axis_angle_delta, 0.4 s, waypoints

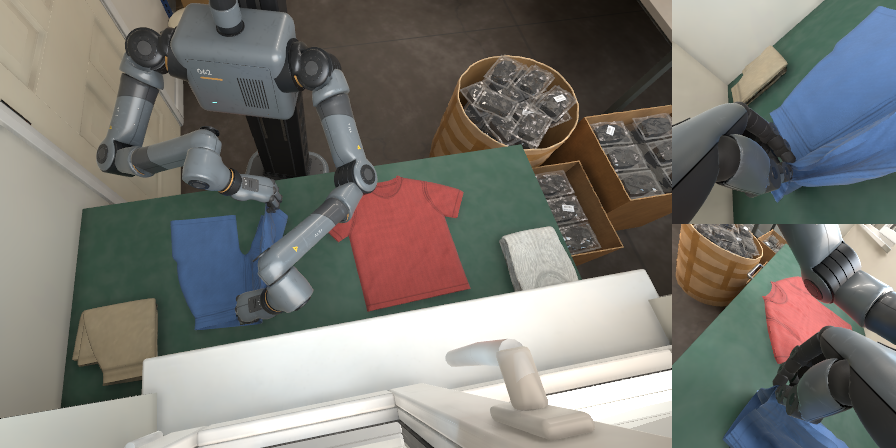R 383 111 127, 0 -2 -100, -19 98 -2, 0, tips 17 52 119, 25 62 123, 6 60 123, -14 59 121. L 659 146 78, 0 1 -100, -31 95 1, 0, tips 15 -49 122, 25 -62 124, 6 -63 124, -14 -59 121. Base. Camera 768 350 974, -37 -4 -93, -13 99 1

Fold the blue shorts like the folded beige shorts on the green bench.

right position: 1.0 -4.2 1.4; rotation: -0.41 0.33 0.85 1.2; thumb: 0.4 2.1 -1.3; index: -0.1 -1.6 -0.6; middle: 0.0 -0.9 -0.4; ring: 0.0 0.0 0.0
left position: 0.6 -2.2 0.7; rotation: -0.33 -0.05 -0.94 0.9; thumb: 0.7 -2.9 -1.7; index: -0.1 1.7 -0.6; middle: 0.0 1.1 -0.4; ring: 0.0 0.0 -0.1
base: 0.0 0.0 0.0
